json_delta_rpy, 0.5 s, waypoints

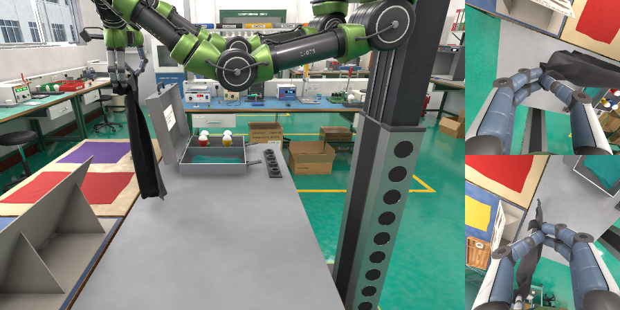R 806 -26 523, 0 0 -100, -85 -53 0, 0, tips 0 -5 141, 12 8 144, -12 6 144. L 769 206 523, 7 -1 -100, 22 -98 2, 0, tips 0 6 143, 12 -8 146, -12 -7 145. Base. Camera 449 1000 634, 1 -92 -39, -100 -1 -1

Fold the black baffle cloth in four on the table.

{"right": {"position": {"x": -1.1, "y": 0.6, "z": 0.3}, "thumb": {"thumb_x": 0.0, "thumb_y": 17.2, "thumb_z": -10.8}, "index": {"index_x": 0.0, "index_y": -15.4, "index_z": -7.7}, "middle": {"middle_x": 0.0, "middle_y": -14.4, "middle_z": -7.6}}, "left": {"position": {"x": -2.5, "y": 1.2, "z": -0.1}, "rotation": {"roll": 9.9, "pitch": -25.9, "yaw": -23.4}, "thumb": {"thumb_x": 0.0, "thumb_y": -21.8, "thumb_z": -13.6}, "index": {"index_x": 0.0, "index_y": 20.5, "index_z": -10.7}, "middle": {"middle_x": 0.0, "middle_y": 18.5, "middle_z": -9.8}}, "base": {"forward": 0.0, "left": 0.2, "turn_left": 0.0}}
